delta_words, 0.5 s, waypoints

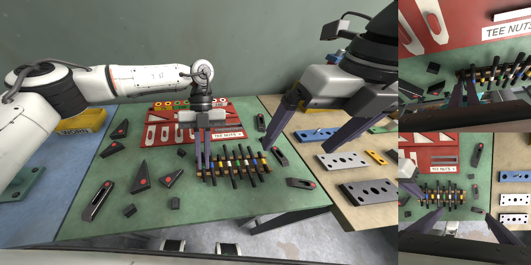R 223 242 180, 0 100 0, 100 0 -5, 128. L 13 370 202, 4 82 -57, 100 0 8, 11. Base. Head 3 48. Camera 394, 0 74 67, 100 0 0

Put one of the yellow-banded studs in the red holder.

R left 10 down 49 away 21 tipnear 18 ccw 4 close 40 L left 7 up 49 away 27 tipaway 8 tipleft 1 close 11 B500500500 E499500
